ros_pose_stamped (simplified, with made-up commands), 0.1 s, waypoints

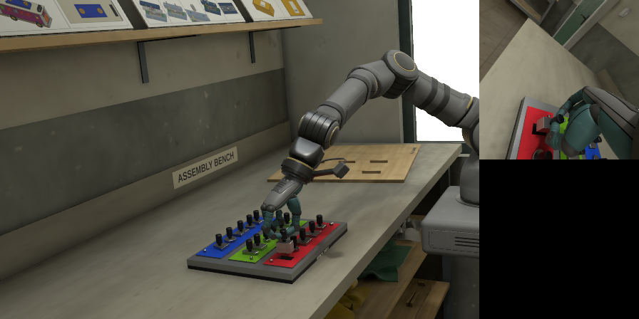R 346 508 62, 1 1 -100, 50 87 2, 3, tips 15 27 90, 15 47 92, 5 38 52. Base. Camera -134 1381 433, 52 -83 -21, -85 -51 -10
pose: {position: {x: 0.3458, y: 0.5078, z: 0.0618}, orientation: {x: 0.259, y: 0.966, z: 0.008, w: 0.003}}
gripper: {position: 0.0035}
thumb: {thumb_x: 0.0148, thumb_y: 0.0266, thumb_z: 0.0901}
index: {index_x: 0.0154, index_y: 0.0474, index_z: 0.0917}
middle: {middle_x: 0.0053, middle_y: 0.0380, middle_z: 0.0523}
base: {forward: 0.0000, left: 0.0000, turn_left: 0.000}

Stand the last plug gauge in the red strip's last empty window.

pose: {position: {x: 0.3472, y: 0.5075, z: 0.0566}, orientation: {x: 0.260, y: 0.966, z: 0.010, w: 0.003}}
gripper: {position: 0.0000}
thumb: {thumb_x: 0.0154, thumb_y: 0.0321, thumb_z: 0.0878}
index: {index_x: 0.0165, index_y: 0.0420, index_z: 0.0889}
middle: {middle_x: 0.0053, middle_y: 0.0375, middle_z: 0.0529}
base: {forward: 0.0000, left: 0.0011, turn_left: 0.000}
